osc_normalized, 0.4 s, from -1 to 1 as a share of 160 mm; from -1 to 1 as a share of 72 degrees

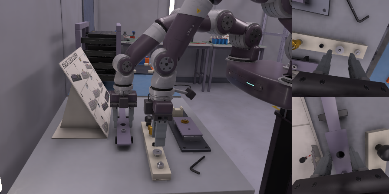R 575 -18 32, -1 0 -100, -100 0 1, 46. L 479 195 83, 0 0 -100, 0 100 0, 44. Base. Camera 603 834 419, -12 -94 -31, -99 11 5

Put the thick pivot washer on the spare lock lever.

[-0.002, 0.000, 0.089, -0.001, 0.003, 0.000, 0.24, 0.000, 0.000, 0.000, 0.000, 0.000, 0.000, 0.07, 0.000, 0.000, 0.000]
